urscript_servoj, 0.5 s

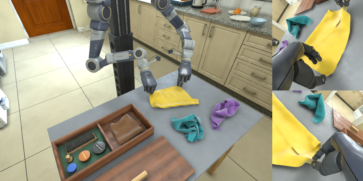R joints 67 16 -110 109 -18 -80 57, 416 -91 53, 5 -1 -100, 98 -18 5, 0, tips 14 34 124, 17 47 124, 7 45 63, -10 43 56, -22 42 51. L joints 72 44 -105 102 49 -52 -11, 429 130 45, 0 -1 -100, -70 72 -1, 35, tips 15 -22 125, 24 -72 125, 6 -73 125, -10 -40 66, -21 -39 60. Torso joints 635. Base. Camera 954 -519 654, -65 39 -65, 53 85 -3
servoj([1.1731, 0.2844, -1.9244, 1.9031, -0.3080, -1.4001, 0.9884]) # right
rq_move(255) # right
set_thumb([0.014, 0.034, 0.124]) # right
set_index([0.017, 0.047, 0.124]) # right
set_middle([0.007, 0.045, 0.063]) # right
set_ring([-0.010, 0.043, 0.056]) # right
set_little([-0.022, 0.042, 0.051]) # right
servoj([1.2506, 0.7666, -1.8282, 1.7860, 0.8554, -0.9050, -0.1896]) # left
rq_move(161) # left
set_thumb([0.015, -0.022, 0.125]) # left
set_index([0.024, -0.072, 0.125]) # left
set_middle([0.006, -0.073, 0.125]) # left
set_ring([-0.010, -0.040, 0.066]) # left
set_little([-0.021, -0.039, 0.060]) # left
set_torso([0.635])
set_base([0.000, 0.000, 0.0000])

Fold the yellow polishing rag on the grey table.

set_thumb([0.017, 0.052, 0.118]) # right
set_index([0.020, 0.030, 0.116]) # right
set_little([-0.021, 0.041, 0.051]) # right
servoj([1.2378, 0.7832, -1.8344, 1.7695, 0.8965, -0.9032, -0.2361]) # left
rq_move(193) # left
set_thumb([0.015, -0.032, 0.123]) # left
set_index([0.024, -0.066, 0.125]) # left
set_middle([0.006, -0.067, 0.124]) # left
set_ring([-0.010, -0.040, 0.064]) # left
set_little([-0.021, -0.039, 0.058]) # left
